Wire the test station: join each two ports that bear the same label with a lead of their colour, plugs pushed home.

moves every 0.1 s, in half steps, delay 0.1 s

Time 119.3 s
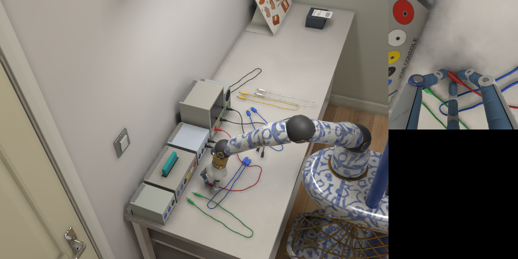C545 R485860528478597508590524464023t500478648i516509647m484508647e563755499

R500504500501500502500t500507499i497499500m503499500
R498506501505500509500t500506497i496498498m504498498
R497506503506500516500t500508496i492496496m508496496
R498506501506500513500t500508496i491495495m510495495
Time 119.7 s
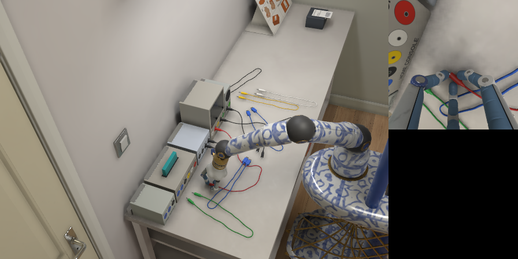C545 R484860528475596510590527465016t500483647i514508646m486508646e563754498

R500504500504500507500
R500502500501500504500
Ri492496497m507497497
hold
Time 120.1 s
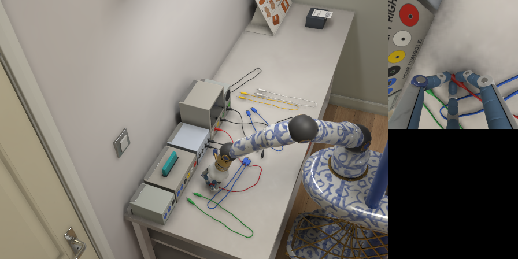C545 R484861528468594512587534466010t500486645i512507644m489505644e565753497

Rm507498497
Rt500503498i494497497m505499497
Rt500501499i498499499m502500499
R498500501t500499500i501500500m499500500
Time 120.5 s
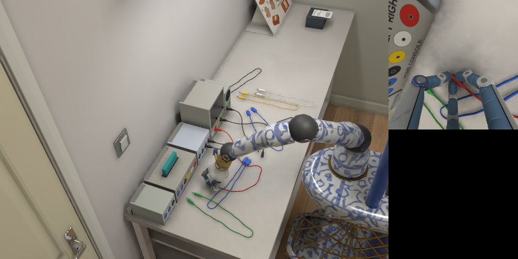C545 R484861528468594512587534466010t500487645i511506645m489505644e565753497

Rt500499500i501501500m499501500
Rt500498500i502501500m499501500
R501496502t500497500i503502500m498502500
R501490502
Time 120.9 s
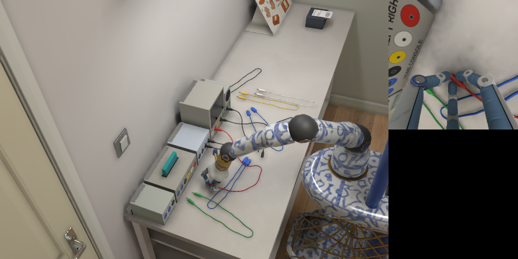C545 R484861528468594512587534466013t500485645i513507644m487506645e565753497

hold
R500496500t500498501i502501501m497502501
Rt500498501i502501501m497502501
Rt500497501m497502501
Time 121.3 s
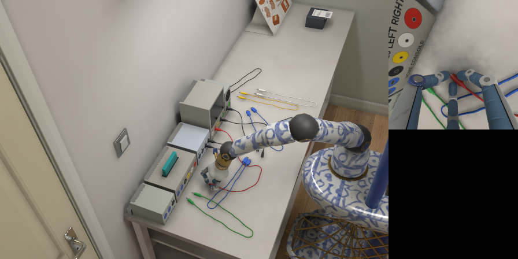C545 R484859528468594512587534466018t500482645i515509645m485507645e565752497

R502498499t500500501i500500502m500501502
R510488497t500504499i496498499m505498499
R520476493500500497500t500501501i500500501m501500501e520476499
R531474487
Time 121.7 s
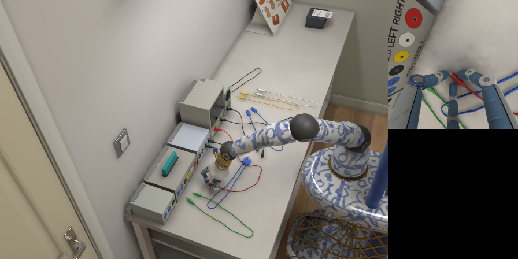C545 R485858528468594512587534466020t500482646i516509646m484509646e566751497

R535480486t500498501m498501501
R525490489499500498500
hold
hold
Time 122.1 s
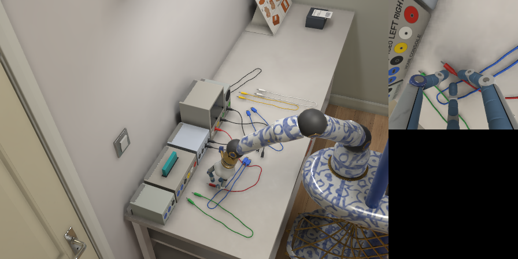C545 R491854525469594512588533466021t500481647i516509647m484509647e571745496

hold
R488508505499510496500
R475518508498518491500
R474522506496516493500
